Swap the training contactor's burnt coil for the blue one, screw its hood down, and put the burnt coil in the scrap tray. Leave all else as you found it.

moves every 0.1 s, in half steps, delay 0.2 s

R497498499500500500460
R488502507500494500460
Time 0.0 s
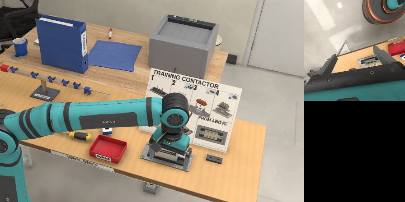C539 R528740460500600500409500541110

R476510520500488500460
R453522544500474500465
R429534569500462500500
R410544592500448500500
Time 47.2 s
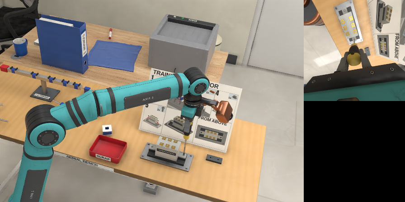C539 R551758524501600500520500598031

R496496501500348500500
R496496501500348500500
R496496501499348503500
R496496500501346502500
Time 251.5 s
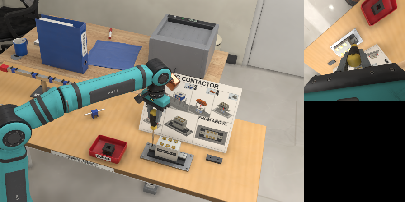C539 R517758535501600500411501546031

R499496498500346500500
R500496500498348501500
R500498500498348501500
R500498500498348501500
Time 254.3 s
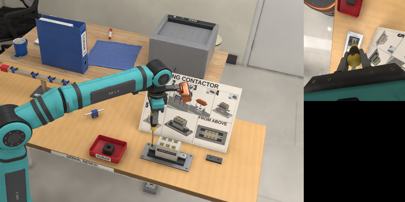C539 R517759535500600500503500600031

R498500501500654500500
R500500500500656500500
R500500500500656500500
R500500500500656500500
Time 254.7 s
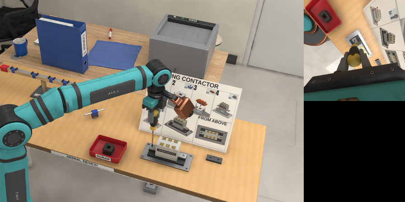C539 R517759535500600501576500565031

R500500500500654500500
R500500500500646500500
R500500500500608500500
R500500500500564500500
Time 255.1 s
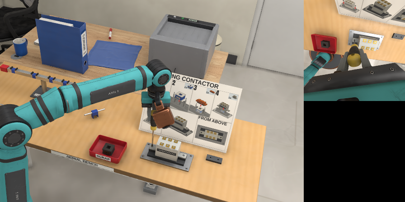C539 R517759535500600501599500488031

hold
R497500499
hold
hold
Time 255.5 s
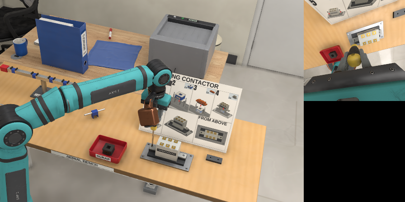C539 R517759535500600500592500462031

R497494499
R497490499500494500500
R497490499500454500500
R496490500499410498500
R496494500499372498500
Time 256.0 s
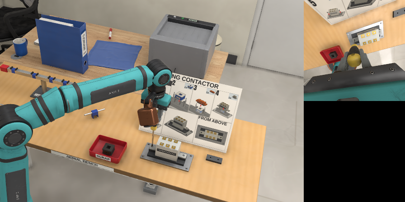C539 R517758535500600500593500463031

R496496500499356498500
R495496498499350498500
R495496498500348500500
R495496498500348500500
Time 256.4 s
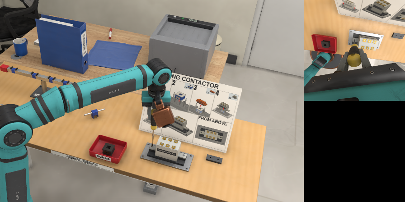C539 R517758535500600500596500527031

R495496498500346500500
R497496497500346500500
R496496495502346499500
R496496495502348499500
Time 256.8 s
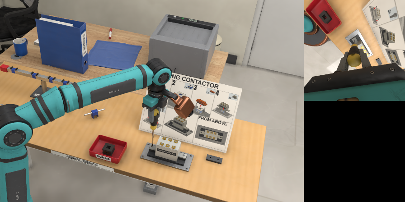C539 R517758535500600500545501589031

R499498496502348499500
R499498496500348500500
R499498498500346500500
R499496498500346500500
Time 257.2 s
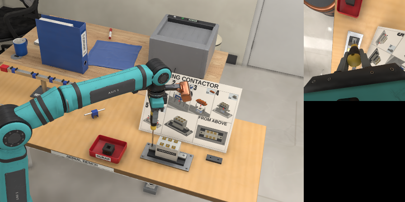C539 R517758535500600500464500593031

R499496498500346500500
R499496498500348500500
R499496498500348500500
R499496498500348500500
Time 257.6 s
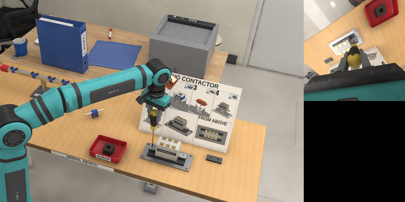C539 R517758535501600500407501536031

R499496498500346500500
R500498500498346501500
R500498500498346501500
R498498501498348501500
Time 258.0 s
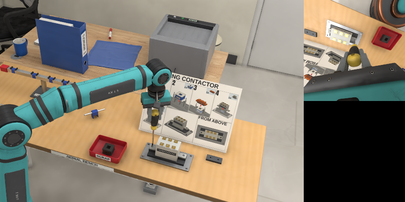C539 R517758535501600500410501456031

R498498501498348501500
R498500501498350501500
R498504501498366501500
R498504501500440500500
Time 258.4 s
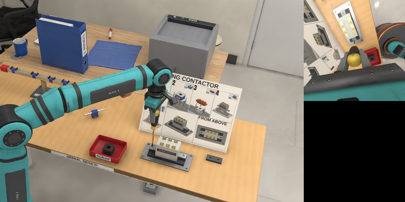C539 R518758535500600500472501404031

R497504499500528500500
R497502499500600500500
R497502497500634500500
R497502497500648500500
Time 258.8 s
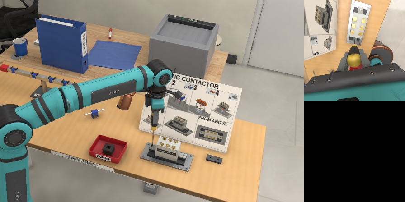C539 R518758535500600500500500400031

R497502497502652499500
R495500498502654499500
R495500498502654499500
R495500498502656499500
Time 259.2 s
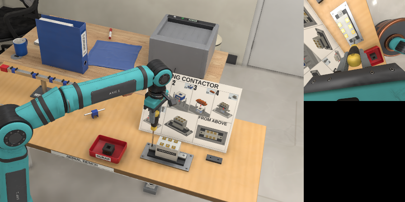C539 R517759535500600500430500429031

R495500498502656499500
R496500500502656499500
R496500500499654498500
R496500500499654498500
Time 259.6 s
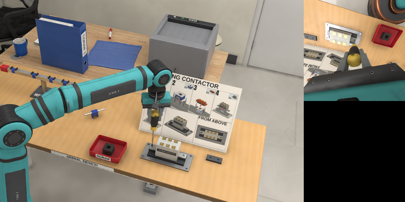C539 R517759534500600500400500505031

R496500500499654498500
R496500500501654497500
R496500501499654498500
R496500501499656498500
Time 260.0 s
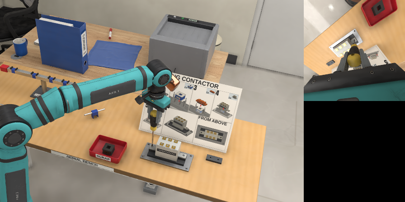C539 R517759535500600500436500577031

R496500501499656498500
R498500501499656498500
R498500501499654498500
R499500503500654500500
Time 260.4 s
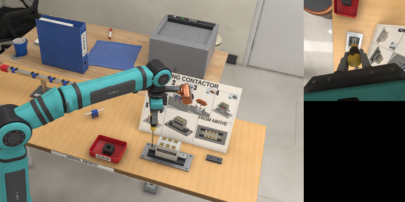C539 R517759535500600500514500599031

R498500501500654500500
R500500500500654500500
R500500500500654500500
R500500500500654500500
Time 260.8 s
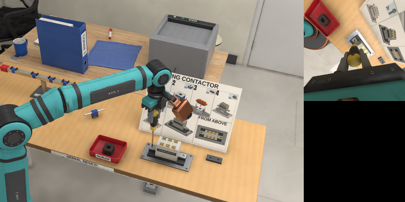C539 R517759535500600500582500557031

R500500500500648500500
R500500500500610500500
hold
hold
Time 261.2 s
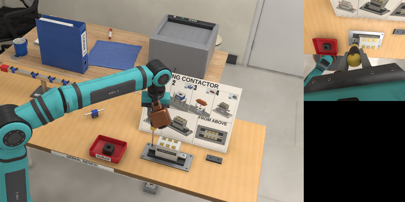C539 R517759535500600500598500479031

hold
hold
hold
R497494499
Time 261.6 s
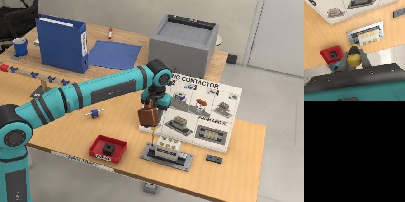C539 R517759535500600500592500462031

R497490499500494500500
R496490500499456498500
R496490500499410498500
R495494498499372498500
R495496498500356500500
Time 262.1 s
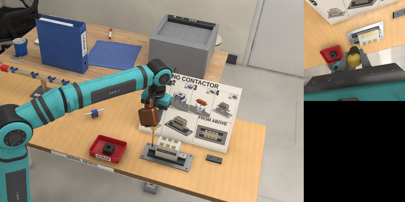C539 R517758535500600500596500472031

R495496498500350500500
R495496498500348500500
R495496498499346498500
R497496497499346498500
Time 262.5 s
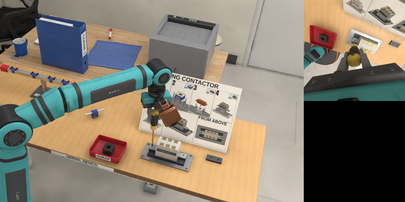C539 R517758535500600500589500546031

R497496497502346499500
R497496497502348499500
R497498497500348500500
R497496497500348500500
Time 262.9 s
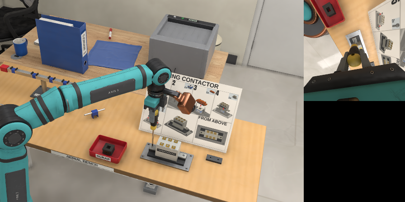C539 R517758535500600500525500597031

R499496496500346500500
R499496496500346500500
R499498496500346500500
R499498498500348500500
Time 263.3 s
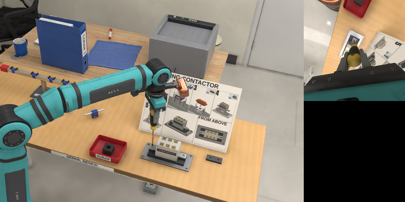C539 R517758535500600500446501584031

R499496498500348500500
R499496498501348502500
R499496498501346502500
R500496500498346501500
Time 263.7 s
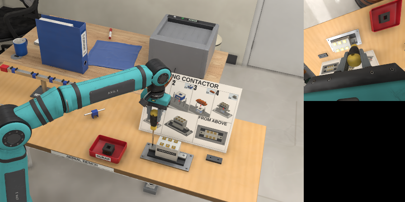C539 R517758535501600500401501517031

R500498500498346501500
R500498500498348501500
R498498501498348501500
R498498501500348500500
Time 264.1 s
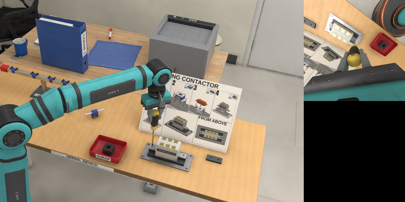C539 R517758535501600500422501438031

R498500501500348500500
R498504501500364500500
R498504501498440501500
R497504499497528499500
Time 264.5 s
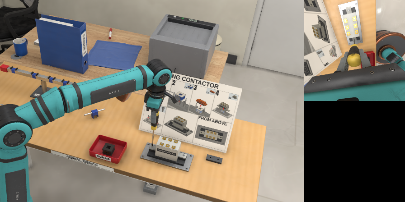C539 R518758535500600501492501400031

R497502499500600500500
R497502497500636500500
R497502497502650499500
R497502497500654500500
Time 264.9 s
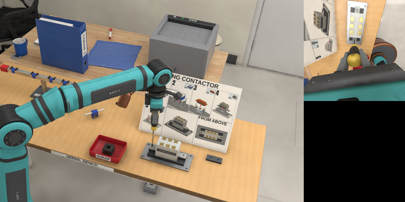C539 R518759535500600500483500401031

R495500498502654499500
R495500498502654499500
R495500498502654499500
R495500498502654499500
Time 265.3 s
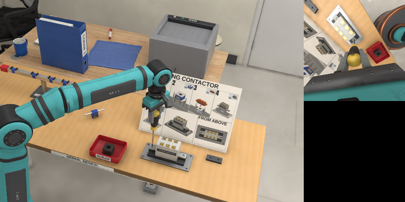C539 R517759535500600500416500445031

R496500500502654499500
R496500500501654497500
R496500500499656498500
R496500500499656498500
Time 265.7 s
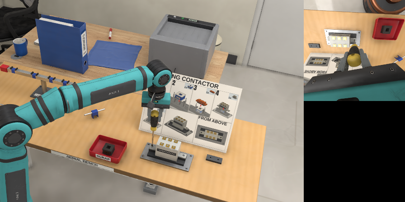C539 R517759535500600500403500525031

R496500500499656498500
R496500501499654498500
R496500501499654498500
R496500501499654498500
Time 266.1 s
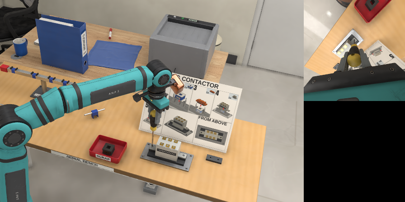C539 R517759535500600500453500588031

R498500501499654498500
R498500501499656498500
R498500501500656500500
R498500501500656500500
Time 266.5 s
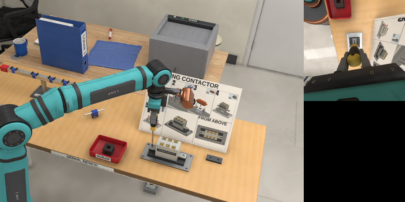C539 R517759535500600500534500594031

R500500500500654500500
R500500500500654500500
R500500500500654500500
R500500500500648500500
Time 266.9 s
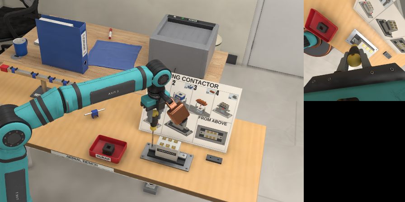C539 R517759535500600501592500538031

R500500500500608500500
R500500500500564500500
hold
hold
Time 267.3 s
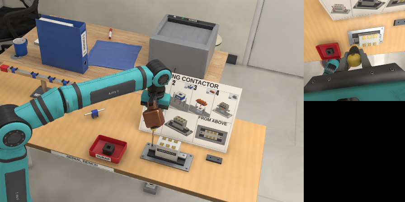C539 R517759535500600500595500468031

hold
hold
R497494499
R497490499500492500500
